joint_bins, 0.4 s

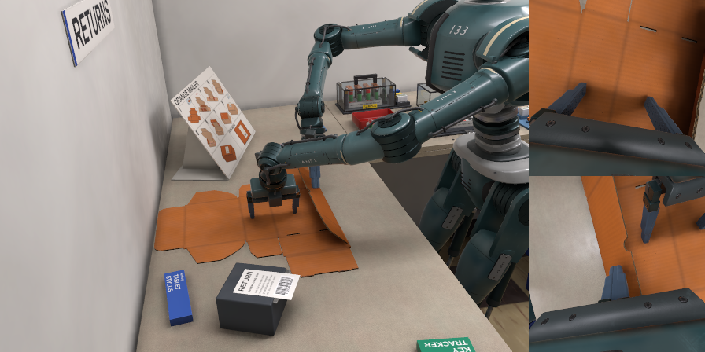R joints 85 30 -113 97 89 -44 -24, 447 -39 55, 5 38 -92, 100 -1 5, 0. L joints 68 11 -88 48 97 -60 -60, 574 18 18, 0 -42 -91, -100 -1 0, 104. Torso joints 448. Base. Camera 674 1203 681, -6 -90 -43, -99 11 -8

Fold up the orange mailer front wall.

115 121 132 104 141 127 105 1 128 126 129 124 129 127 125 243 128 128 128 128
